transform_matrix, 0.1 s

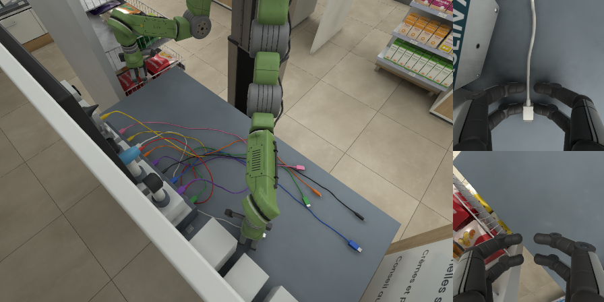R 350 -242 72, 0 0 -100, 50 86 0, 15, tips 19 -16 130, 18 16 130, -18 16 131, -18 -16 131. L 439 536 -3, 0 0 -100, -88 -48 0, 10, tips 18 14 131, 18 -12 131, -18 -15 131, -18 15 131. Base. Camera 629 619 821, -35 -38 -85, -74 67 1
right matrix: -0.864 0.504 0.000 0.350 0.504 0.864 -0.003 -0.242 -0.002 -0.002 -1.000 0.072; gripper: 0.015; thumb: 0.019 -0.016 0.130; index: 0.018 0.016 0.130; middle: -0.018 0.016 0.131; ring: -0.018 -0.016 0.131
left matrix: 0.479 -0.878 0.002 0.439 -0.878 -0.479 0.002 0.536 -0.001 -0.003 -1.000 -0.003; gripper: 0.010; thumb: 0.018 0.014 0.131; index: 0.018 -0.012 0.131; middle: -0.018 -0.015 0.131; ring: -0.018 0.015 0.131
base: 0.000 0.000 0.000

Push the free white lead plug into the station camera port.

right matrix: -0.864 0.504 0.000 0.350 0.504 0.864 -0.003 -0.241 -0.001 -0.002 -1.000 0.072; index: 0.018 0.015 0.130
left matrix: 0.479 -0.878 0.001 0.439 -0.878 -0.479 0.000 0.535 0.001 -0.001 -1.000 -0.005; gripper: 0.002; thumb: 0.018 0.010 0.131; index: 0.018 -0.007 0.131; middle: -0.018 -0.016 0.131
